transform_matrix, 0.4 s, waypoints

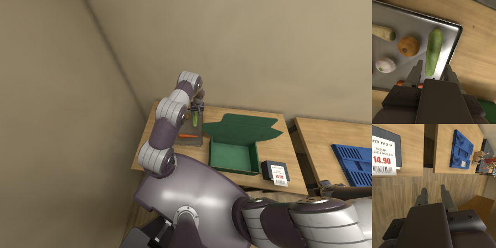R 341 -500 256, 45 -49 -75, 50 -56 66, 34. L 527 244 89, 0 0 -100, 48 -88 0, 56. Base. Camera 1 33 884, 44 26 -86, 50 -87 0
right matrix: 0.743 0.498 0.447 0.341 0.669 -0.558 -0.491 -0.500 0.005 0.664 -0.748 0.256; gripper: 0.034
left matrix: 0.878 0.479 -0.001 0.527 0.479 -0.878 0.001 0.244 -0.001 -0.002 -1.000 0.089; gripper: 0.056
base: 0.000 0.000 0.000

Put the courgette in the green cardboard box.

left matrix: 0.878 0.479 0.002 0.528 0.479 -0.878 0.002 0.244 0.003 -0.001 -1.000 0.023
